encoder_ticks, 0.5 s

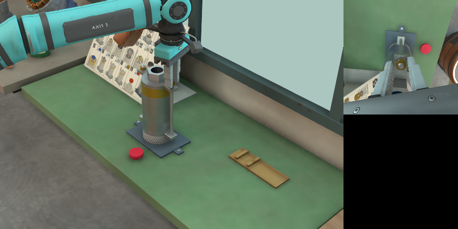R joints 17 22 64 0 94 -130, 833 -240 1035, 0 0 -100, -92 -39 0, 25. Camera 85 -1229 1779, 50 66 -57, 80 -60 0
2245,2295,2773,2050,3122,569,25

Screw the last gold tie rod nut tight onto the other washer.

2245,2296,2772,2051,3124,522,12
